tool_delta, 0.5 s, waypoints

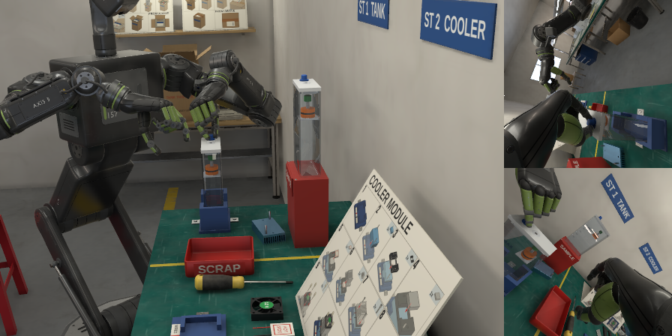R -193 343 1267, 39 90 -20, 92 -36 14, 36, tips 15 11 124, 15 82 126, 7 43 74, -10 40 66, -21 39 60. L -121 381 1472, 23 89 -40, 67 15 73, 0, tips 10 -38 123, 15 -60 126, 7 -45 63, -11 -43 56, -22 -42 51. Base. Camera 1389, -1 31 95, 100 3 0

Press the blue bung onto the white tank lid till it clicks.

R498501502500500500501t500499501i500500500m500500500r500500499l500500500 L498500502499501500500t507485495i503519493m500500500r500500500l500500500 B500500500
